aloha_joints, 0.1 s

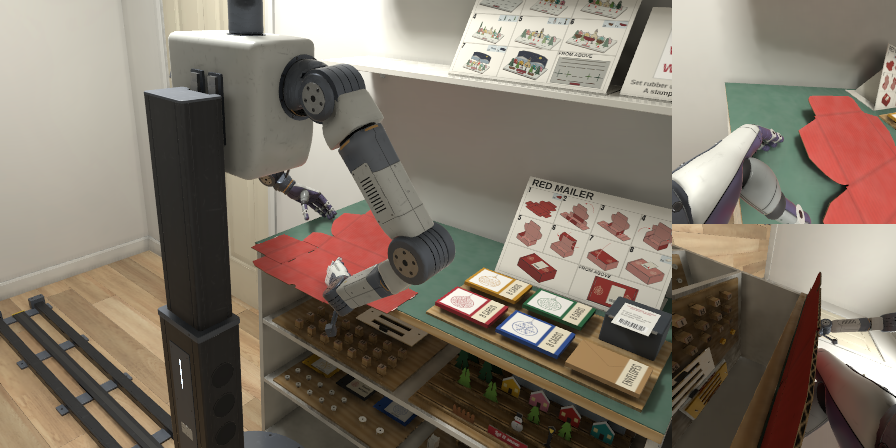R joints 4 43 -83 93 -104 -42 58, 320 -102 870, 94 1 -33, 0 100 4, 96, tips 12 -13 122, 18 105 124, 4 106 125, -12 107 122, -28 104 102. L joints 70 39 -143 62 55 38 96, 533 234 906, -17 -76 -63, -99 13 11, 96, tips 15 12 123, 21 -106 124, 4 -107 125, -13 -107 122, -28 -104 102. Torso joints 923. Base. Camera -675 -896 1590, 69 60 -40, 67 -74 4
[1.217, 0.675, -2.491, 1.082, 0.964, 0.661, 1.675, 1.00, 0.015, 0.012, 0.123, 0.021, -0.106, 0.124, 0.004, -0.107, 0.125, -0.013, -0.107, 0.122, -0.028, -0.104, 0.102, 0.070, 0.743, -1.456, 1.615, -1.820, -0.741, 1.005, 1.00, 0.012, -0.013, 0.122, 0.018, 0.105, 0.124, 0.004, 0.106, 0.125, -0.012, 0.107, 0.122, -0.028, 0.104, 0.102, 0.923, 0.000, 0.000, 0.000]

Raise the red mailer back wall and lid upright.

[1.218, 0.672, -2.494, 1.077, 0.963, 0.662, 1.681, 1.00, 0.015, 0.012, 0.123, 0.021, -0.105, 0.125, 0.004, -0.107, 0.125, -0.013, -0.107, 0.122, -0.028, -0.104, 0.102, 0.069, 0.739, -1.455, 1.604, -1.809, -0.731, 1.001, 0.93, 0.024, -0.011, 0.123, 0.027, 0.096, 0.127, 0.004, 0.106, 0.125, -0.013, 0.107, 0.122, -0.028, 0.104, 0.102, 0.923, 0.000, 0.000, 0.000]
